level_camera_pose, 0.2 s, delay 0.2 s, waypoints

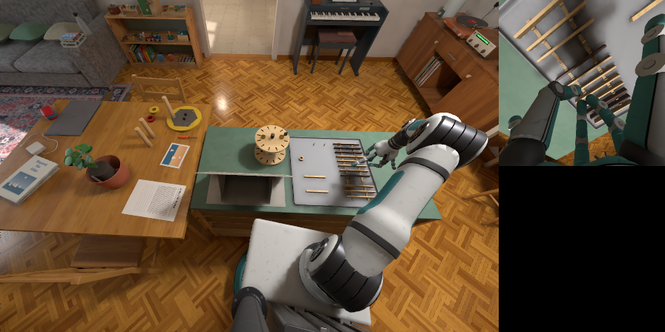R 622 798 505, -14 99 3, 1 -3 100, 14, tips 0 -15 147, 112 -36 129, 9 12 146, -9 12 146, -112 -36 130. Base. Camera 935, 0 86 51, 100 0 0
R656700376486599503501497600014t500500500i500500500m500500500r500500500l500500500 B500500500

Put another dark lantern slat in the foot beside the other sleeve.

R671714371485599504504497600014t500499500r499500500l498499498
